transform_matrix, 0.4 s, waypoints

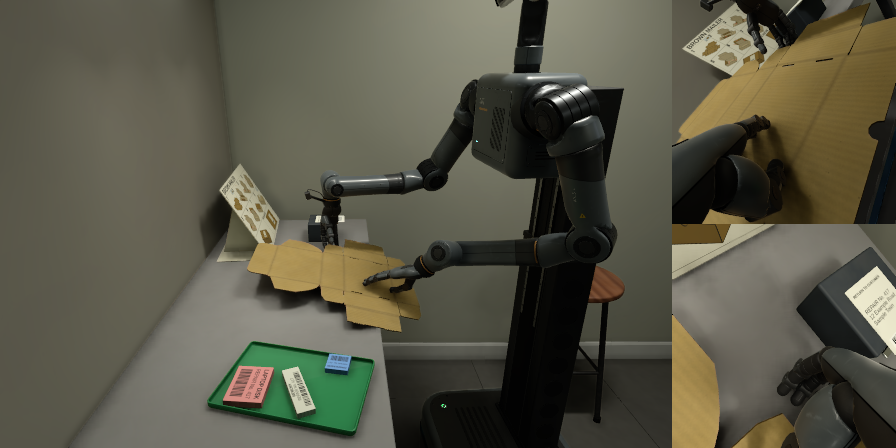R 555 -288 869, -8 57 -82, 12 -81 -57, 62, tips 17 8 124, 27 86 125, 6 86 125, -16 87 121. L 362 8 803, 19 1 -98, -79 59 -15, 59, tips 25 -73 103, 33 -143 97, 6 -153 101, -22 -144 97. Base. Camera 594 1113 1462, -4 -94 -35, -100 5 -2
right matrix: 0.989 0.123 -0.082 0.555 0.148 -0.811 0.566 -0.288 0.003 -0.572 -0.820 0.869; gripper: 0.062; thumb: 0.017 0.008 0.124; index: 0.027 0.086 0.125; middle: 0.006 0.086 0.125; ring: -0.016 0.087 0.121
left matrix: -0.580 -0.793 0.188 0.362 -0.806 0.592 0.008 0.008 -0.118 -0.147 -0.982 0.803; gripper: 0.059; thumb: 0.025 -0.073 0.103; index: 0.033 -0.143 0.097; middle: 0.006 -0.153 0.101; ring: -0.022 -0.144 0.097
base: 0.000 0.000 0.000

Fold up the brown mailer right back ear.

right matrix: 0.989 0.122 -0.083 0.556 0.148 -0.811 0.566 -0.288 0.002 -0.572 -0.821 0.869; gripper: 0.063; thumb: 0.017 0.007 0.124; middle: 0.006 0.087 0.125; ring: -0.016 0.086 0.121
left matrix: -0.561 -0.774 0.294 0.364 -0.808 0.589 0.009 0.009 -0.180 -0.233 -0.956 0.789; gripper: 0.057; thumb: 0.026 -0.070 0.107; index: 0.033 -0.142 0.097; middle: 0.006 -0.144 0.110
